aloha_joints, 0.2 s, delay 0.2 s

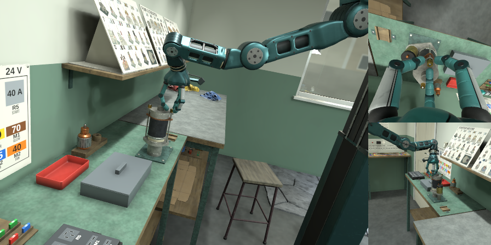R joints -13 55 40 -38 -111 -71, 612 55 217, 0 0 -100, 26 97 0, 24, tips 0 -20 152, 18 10 152, -18 10 152. Torso joints 813. Base. Camera 438 954 462, 12 -94 -31, -97 -19 18
[-0.220, 0.963, 0.692, -0.657, -1.942, -1.241, 0.16, 0.000, -0.020, 0.152, 0.018, 0.010, 0.152, -0.018, 0.010, 0.152, 0.813, 0.000, 0.000, 0.000]

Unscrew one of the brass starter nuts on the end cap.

[-0.207, 1.049, 0.498, -0.581, -1.953, -1.020, 0.16, 0.000, -0.021, 0.152, 0.017, 0.010, 0.152, -0.018, 0.010, 0.152, 0.813, 0.000, 0.000, 0.000]
